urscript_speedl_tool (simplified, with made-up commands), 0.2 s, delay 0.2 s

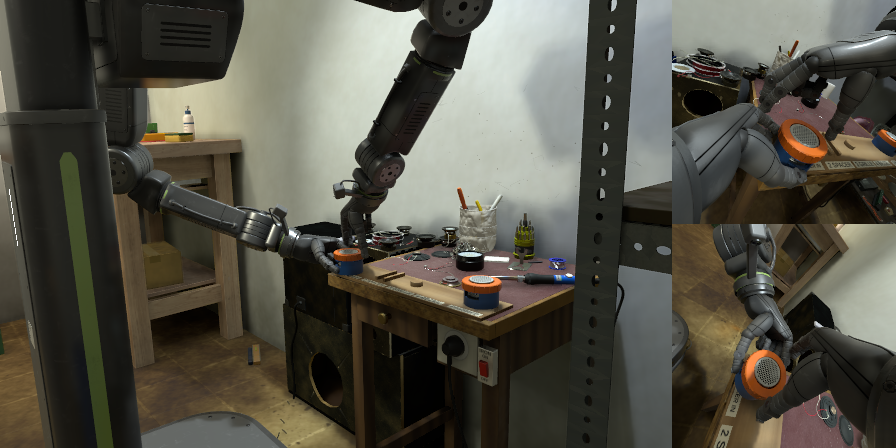R 27 246 1014, 2 100 2, -38 -1 92, 81, tips 12 -6 105, 8 90 103, 1 85 105, -8 34 52, -19 34 47. L 12 283 1012, 61 43 -66, -74 0 -68, 32, tips 14 -7 105, 12 -66 105, 5 -38 53, -9 -36 47, -18 -35 43. Base. Camera 858, -1 19 98, 100 4 0

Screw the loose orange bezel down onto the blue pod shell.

right: speedl(in_tool([0.003, 0.002, 0.000, 0.00, -0.04, -2.11]), a=5)
right: rq_move(19)
right: set_thumb([0.000, 0.000, 0.000])
right: set_index([0.012, -0.009, 0.000])
right: set_middle([0.000, 0.000, 0.000])
right: set_ring([0.000, 0.001, 0.006])
right: set_little([0.005, -0.006, 0.014])
left: speedl(in_tool([0.001, 0.001, 0.001, 0.00, 0.00, 0.00]), a=5)
left: rq_move(201)
left: set_thumb([0.000, 0.000, 0.000])
left: set_index([0.000, 0.000, 0.000])
left: set_middle([0.000, 0.000, 0.000])
left: set_ring([0.000, 0.000, 0.000])
left: set_little([0.000, 0.000, 0.000])
set_base([0.000, 0.000, 0.00])
